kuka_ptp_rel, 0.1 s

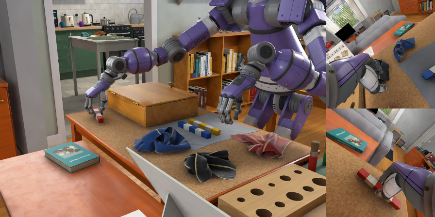R joints 71 25 -25 45 34 -50 1, 677 -329 809, 0 0 -100, 100 -5 0, 15, tips 16 32 125, 20 63 125, 4 60 125, -12 57 122. L joints 33 38 -13 125 26 -86 30, 461 233 901, 0 0 -100, -100 0 0, 34, tips 15 -22 124, 21 -72 126, 4 -71 125, -13 -72 121. Torso joints 454. Base. Camera 1189 924 1239, -54 -79 -30, -83 56 -1

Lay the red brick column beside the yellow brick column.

R: PTP_REL {A1 -0.14, A2 0.62, A3 0.16, A4 2.16, A5 -0.17, A6 -1.72, A7 0.82}
R: GRIP(0.1)
L: GRIP(34.8)
